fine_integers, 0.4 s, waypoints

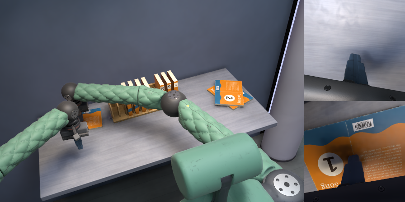R 895 340 23, 12 -2 -99, -13 -99 0, 0. L 651 365 82, -5 0 -100, 13 99 0, 0. Base. Camera -277 253 1067, 73 -19 -66, -32 -95 -8
89472,34048,2322,31218,-1962,1829,0,65129,36499,8214,-2004,-30804,18,0,0,0,0

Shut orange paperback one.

86990,34021,2034,31215,-1959,1834,0,65099,36489,8242,-2005,-30805,22,0,-4,-3,-4
